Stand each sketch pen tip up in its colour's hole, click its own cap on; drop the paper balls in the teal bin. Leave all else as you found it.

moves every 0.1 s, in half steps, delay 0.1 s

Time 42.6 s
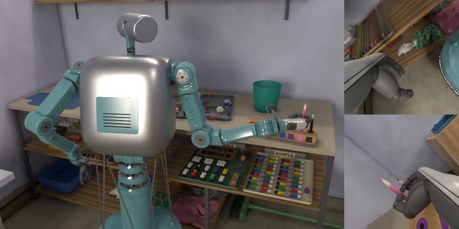C523 R642650584562499579579505438000t519535606i519556609m506544563e529671587 L371749621495597475481474405046t515484624i521423625m504423625e350640568

R500498500
hold
hold
R501500498499500497500
R501500498499500495500
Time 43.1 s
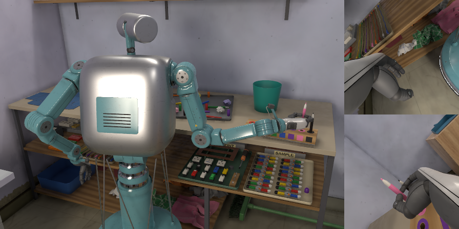C523 R642649584562499579579505438000t519535606i519556609m506544563e529671587 L371749621495597475481474405046t515484624i521423625m504423625e350640568

R499502497499500495500t500512494i503485488
R498506499
R500508500
R500508500
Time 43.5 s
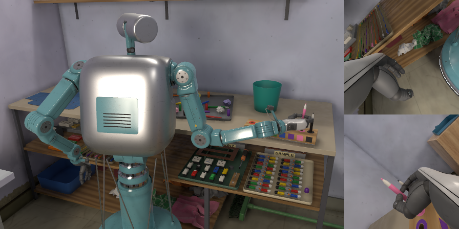C523 R642650584562497579579502438000t519535606i519556608m506544563e528671586 L371749621495597475481474405046t515484624i521423625m504423625e350640568

R500506500
R500506500
R500508500
R500500500
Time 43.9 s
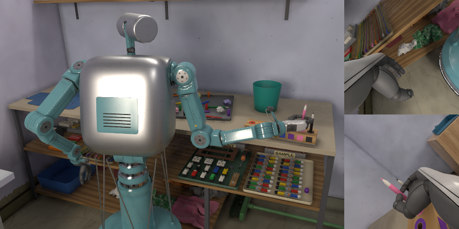C523 R642651584562497579579502438000t519535606i519556608m506544563e528671586 L371749621495597475481475405046t515484624i521423625m504423625e350640568

hold
hold
hold
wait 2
R500496500
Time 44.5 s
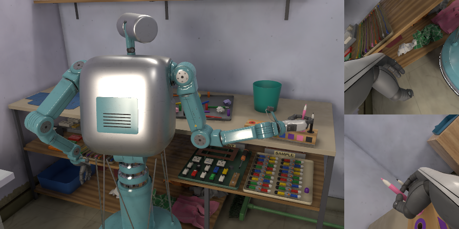C523 R642651584562497579579502438000t519535606i519556608m506544563e528671586 L371749621495597475481475405046t515484624i521423625m504423625e350640568

R500492500
R500490500
R500494500
R500496500
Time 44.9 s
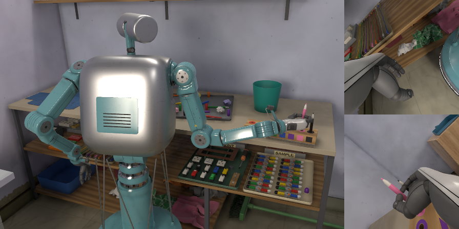C523 R642649584562497579579502438000t519535606i519556608m506544563e528671586 L371749621495597475481474405046t515484624i521423625m504423625e350640568

hold
hold
hold
R502502501500500496500
R506502501500500493500
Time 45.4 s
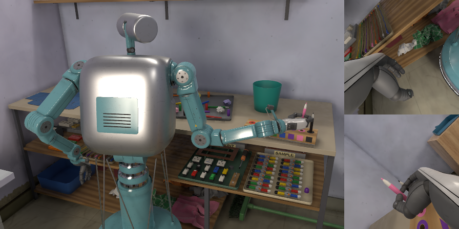C523 R642649584562497579579502438000t519535606i519556608m506544563e528671586 L371749621495597475481474405046t515484624i521423625m504423625e350640568

R506504501500500493500
R503506502
R500508500
R500508500
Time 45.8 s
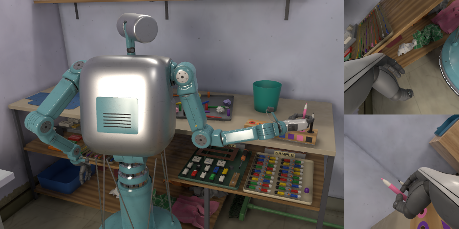C523 R643650584561495579579498438000t519535606i519556608m506544563e529671586 L371749621495597475481474405046t515484624i521423625m504423625e350640568

R500508500
R500506500
R500506500
R500508500
